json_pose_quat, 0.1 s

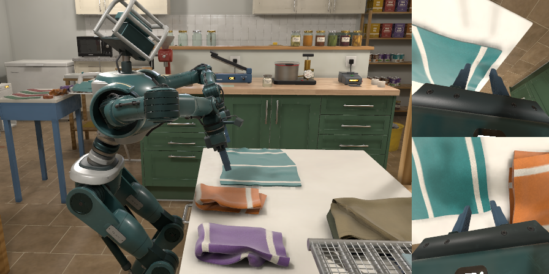R 405 -194 867, 32 -1 -95, 5 -100 3, 44. L 405 130 866, 31 1 -95, -12 99 -2, 44. Base. Camera 393 -1391 1312, -5 96 -28, 100 5 0
{"right": {"position": [0.405, -0.194, 0.867], "rotation": [0.011, 0.987, 0.028, 0.160], "gripper": 0.044}, "left": {"position": [0.405, 0.130, 0.866], "rotation": [0.157, -0.060, 0.986, -0.003], "gripper": 0.044}, "base": [0.000, 0.000, 0.000]}

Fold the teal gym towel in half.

{"right": {"position": [0.412, -0.192, 0.876], "rotation": [0.014, 0.985, 0.095, 0.143], "gripper": 0.047}, "left": {"position": [0.413, 0.129, 0.876], "rotation": [0.140, -0.118, 0.983, -0.006], "gripper": 0.047}}
